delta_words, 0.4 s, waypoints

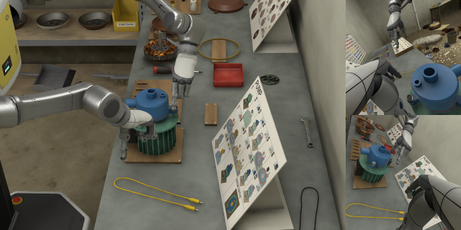R -139 1018 1252, 1 100 0, 75 0 67, 73, tips 9 -10 133, 16 112 134, 7 47 81, -11 43 71. L -36 1050 1525, -19 98 -4, 6 6 100, 73, tips 9 10 133, 16 -112 134, 7 -47 80, -11 -44 71. Base. Camera 1246, -2 59 81, 100 4 0

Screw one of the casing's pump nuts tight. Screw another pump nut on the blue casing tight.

R left 3 down 2 away 15 cw 7 close 14t502509500i500488501m500500500r500500499 L left 2 down 3 tipaway 1 cw 2 tipright 2 close 14t502490501i500512501m500500500r500500500 B500500500
